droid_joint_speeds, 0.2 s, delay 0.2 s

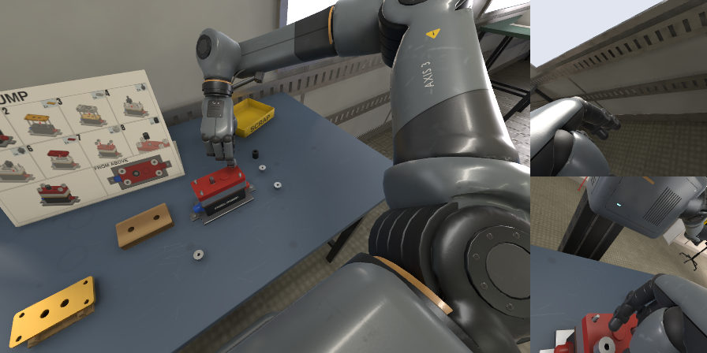R joints 114 66 -122 88 -26 88 58, 474 -156 955, 0 -1 -100, -81 58 -1, 16, tips 16 24 123, 25 69 125, 6 44 75, -13 40 67. L joints -35 59 64 135 61 -101 45, 313 566 1011, 0 1 -100, -70 -71 -1, 96, tips 17 13 122, 29 -106 123, 6 -107 125, -18 -107 121. Torso joints 532. Base. Camera 118 -41 1285, 57 -35 -74, -52 -85 0

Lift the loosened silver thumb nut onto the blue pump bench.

[0.04, 0.67, -0.02, 0.68, -0.39, -1.20, 1.68, 0.84, 0.000, 0.000, 0.000, 0.000, 0.000, 0.000, 0.000, 0.000, 0.000, 0.000, 0.000, 0.000, 0.00, 0.01, -0.01, -0.01, 0.00, 0.00, 0.01, 0.00, 0.000, 0.000, 0.000, 0.000, 0.000, 0.000, 0.000, 0.000, 0.000, 0.000, 0.000, 0.000, 0.000, 0.000, 0.000, 0.00]
